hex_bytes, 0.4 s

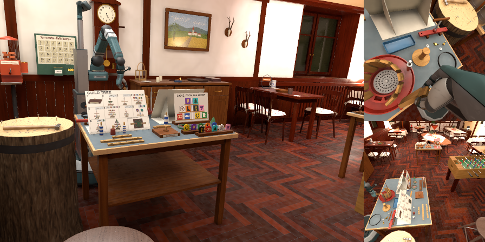R -472 322 2271, 43 80 42, -54 60 -59, 11, tips 15 29 124, 15 65 125, 7 45 62. Base. Camera 1311, 1 25 97, 100 -5 0

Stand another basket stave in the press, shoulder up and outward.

88D61580D7506551CAFFF8067F38087FE80C808800800800800800800
